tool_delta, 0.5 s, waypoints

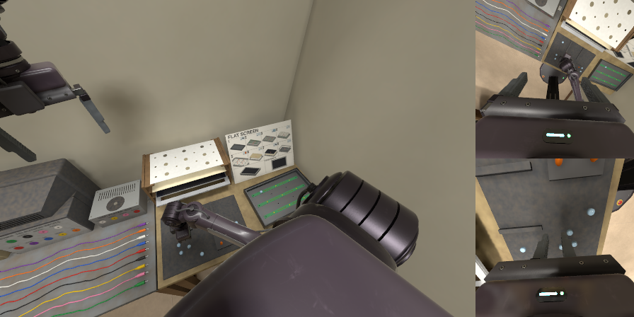R -220 744 235, 1 100 0, 35 0 -94, 25. L -329 202 237, 0 100 0, 73 0 68, 110. Base. Head -43 47. Camera 805, 0 73 68, 100 0 0

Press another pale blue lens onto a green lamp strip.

R443514525500499500500 L500499500500500500500 B500500500 E500500
